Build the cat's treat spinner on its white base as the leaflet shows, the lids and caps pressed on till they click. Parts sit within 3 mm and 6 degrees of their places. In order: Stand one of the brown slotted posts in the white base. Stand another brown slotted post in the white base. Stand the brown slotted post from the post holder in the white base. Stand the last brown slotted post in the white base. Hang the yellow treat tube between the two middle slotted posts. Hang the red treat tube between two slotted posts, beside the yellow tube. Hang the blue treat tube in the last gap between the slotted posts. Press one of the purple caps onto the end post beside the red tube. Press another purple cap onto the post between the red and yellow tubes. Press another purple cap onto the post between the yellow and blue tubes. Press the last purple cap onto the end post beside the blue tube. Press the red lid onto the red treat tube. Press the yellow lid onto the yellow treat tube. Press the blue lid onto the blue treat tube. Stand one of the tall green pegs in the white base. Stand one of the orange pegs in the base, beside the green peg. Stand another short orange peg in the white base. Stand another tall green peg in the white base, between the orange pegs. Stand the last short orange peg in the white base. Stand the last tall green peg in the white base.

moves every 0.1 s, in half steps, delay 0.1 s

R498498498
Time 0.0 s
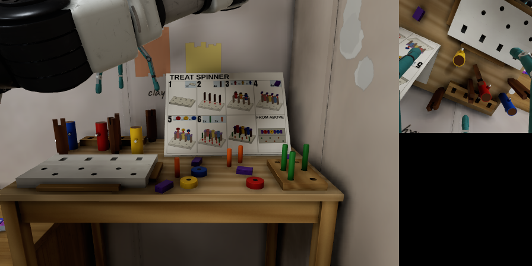C514 R444516457500600500400500509175t500404700i583548700m417548700e514457403

R494498497t500506500i495497500m505497500
R490498499500498500500t500512500i490494500m510494500
R486500498500496500500t500512500i490494500m510494500
R484500500500496500500t500511500i491495500m509495500
R482500500500494500500t500511500i490495500m510495500
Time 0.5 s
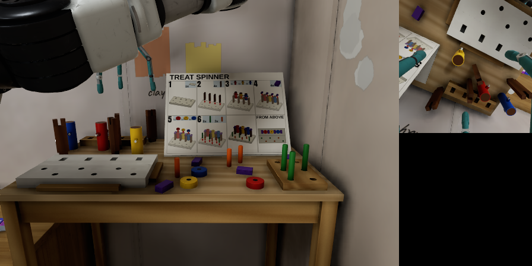C514 R443516457500600500400500508157t500415700i574542700m426542700e513457404

R478500499500494500500t500511500i490495500m510495500
R476502499500494500500t500511500i491495500m509495500
R474502499500494500500t500511500i491494500m509494500
R472502500500492500500t500511500i491494500m509494500
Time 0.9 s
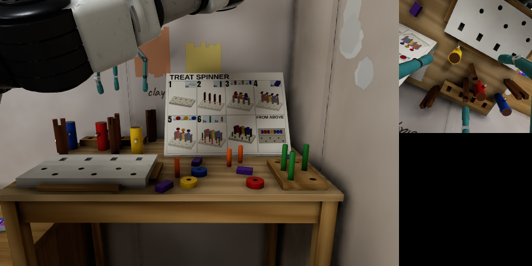C514 R439517457500600500400500504127t500431700i561535700m439536700e511457406

R470504500500490500500t500511500i490494500m510494500
R467504502502490500500t500511500i490495500m510494500
R466504502502490500500t500511500i490494500m510494500
R462504501500490500500t500511500i490494500m510494500
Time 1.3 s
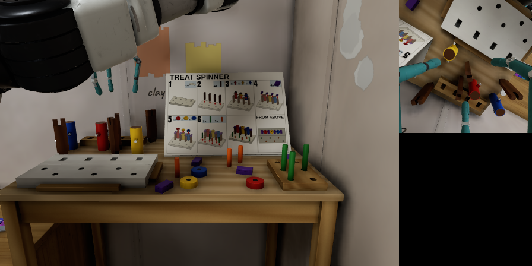C514 R434518457500600500400500498098t500446700i548528700m452528700e507457409

R460506501500488500500t500512500i490494500m510494500
R458506500500488500500t500512500i490494500m510494500
R458506500500488500500t500512500i490494500m511494500
R456506500500486500500t500512500i489494500m511494500
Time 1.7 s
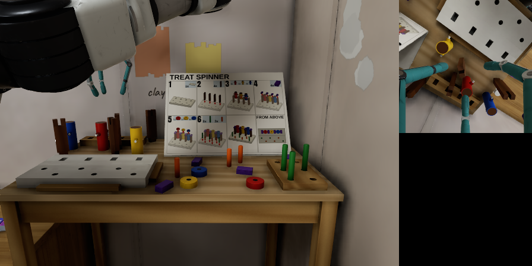C514 R428519458500600500400500492072t500459700i538522700m462521700e504457412

R456508500500486500500t500511500i489494500m511494500
R456508500502486500500t500506500i495497500m505497500
R456508500502488500500t500503500i495497500m504498500
R455508502500488500500t500508498i491495497m509495497
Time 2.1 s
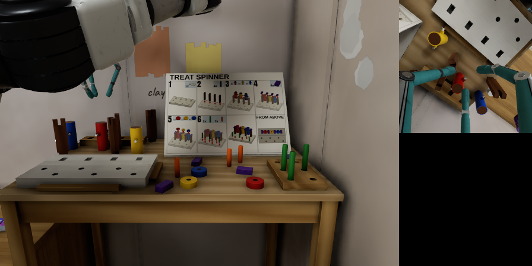C514 R420521458500600500402500483044t500473700i525515700m475514700e497457417

R455508502500486500500t500501500i498499500m502499500
R455508502500486500500t500499500
R456508500500486500500
R456508500500488500500
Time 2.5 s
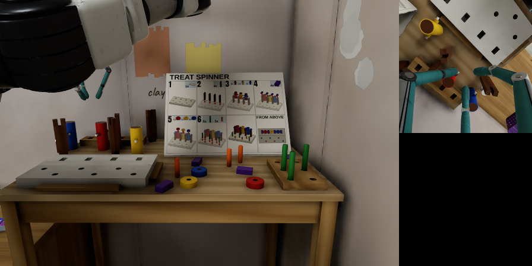C514 R412523459500600500403500475039t500474699i522513700m478513700e491458421

R455510502500486500500
R456510500502486500500
R456510500502486500500e470502514
R458508500502488500500e466498514
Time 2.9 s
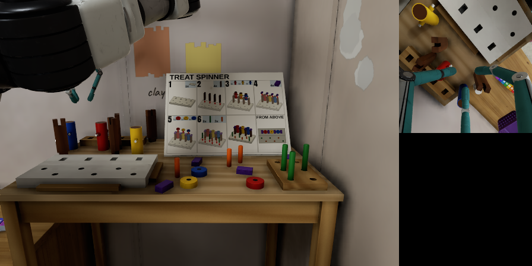C514 R405525459500600500406500466040t500474699i523513700m477513700e485458424

R459510503500488500500
R462510501500488500500
R464512501500488500500
R466510502500490500500
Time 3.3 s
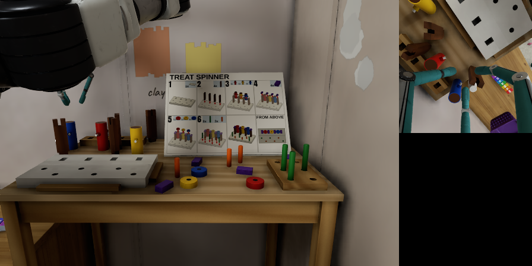C514 R398527460500600500409500459040t500474699i523513700m477513700e479458426

R466510500500490500500
R470510500502492500500
R472510498502492500500
R476510499500492500500
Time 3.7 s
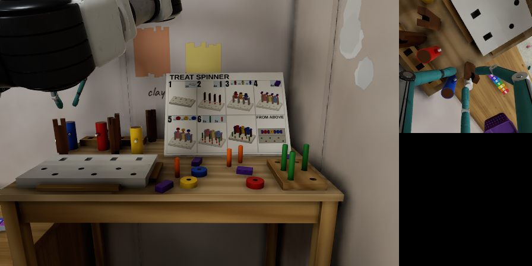C514 R392529461500600500411500454040t500474699i523513700m477513700e474459428

R478510499500492500500
R480510499500492500500
R482512500
R486510498500496500500
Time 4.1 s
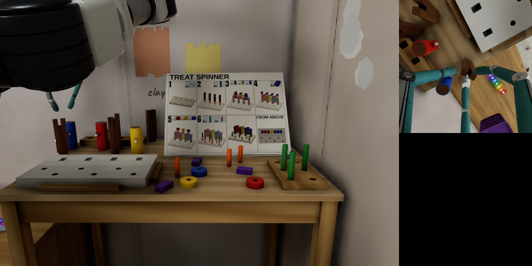C514 R389531461500600500414500450040t500474699i523513700m477513700e471461429

R492512499500496500500
R494510497
R496508497
R496504497
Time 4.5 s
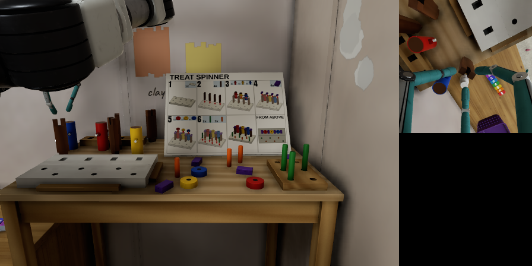C514 R388534461500600500415500448040t500474699i523513700m477513700e471462430

R498502500
hold
hold
R498498498
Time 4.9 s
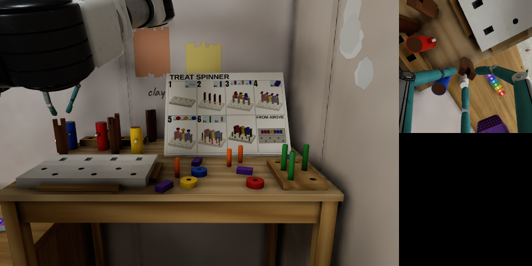C514 R388534461500600500415500448040t500474699i523513700m477513700e471462430

hold
hold
hold
R497496496
R495496495
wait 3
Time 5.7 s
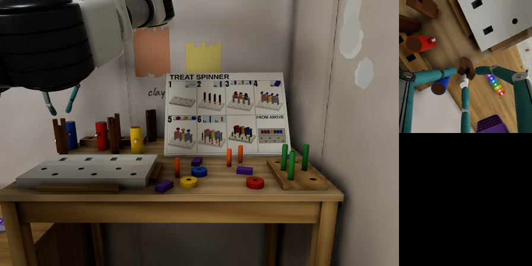C514 R387534460500600500415500448040t500474699i523513700m477513700e471462430

R498502498
R498522498
R500546498
R500560498500498500500
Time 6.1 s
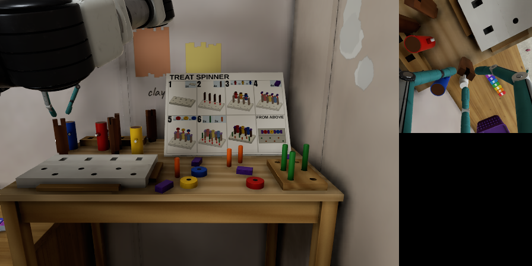C514 R387538461500600500415500448040t500474699i523513700m477513700e471464430

R498560498
R496546497
R498532498
R498516498
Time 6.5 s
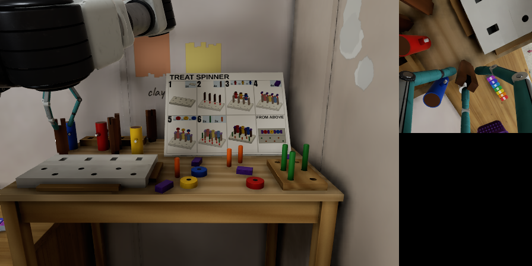C514 R387547460500600500415500447040t500474699i523513700m477513700e471468432

hold
hold
hold
Rt500509500i488493500m512493500
hold
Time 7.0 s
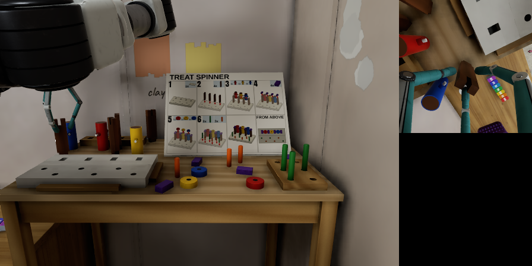C514 R387548460500600500415500447036t500476699i521512700m479512700e471469432

Ri488493500m511493500
hold
Ri493496499m507497499
Rt500502500i490495497m511496497
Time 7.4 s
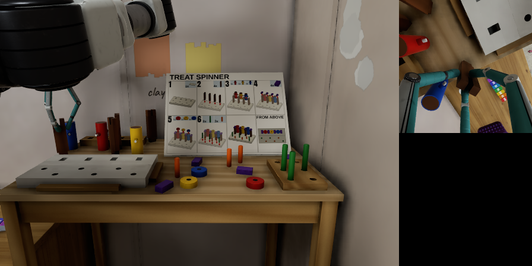C514 R387548460500600500415500447019t500481700i513506701m487506701e471469432

Rt500503499i487495495m514495495
Rt500505499i485495494m516495494
Rt500506498i484496493m517496493
Rt500506498i482497493m518496493
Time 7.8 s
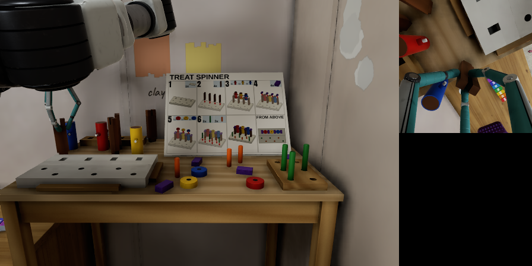C514 R387548461500600500415500447017t500482700i512505700m488506700e471469432

hold
hold
R498490498
R498480498
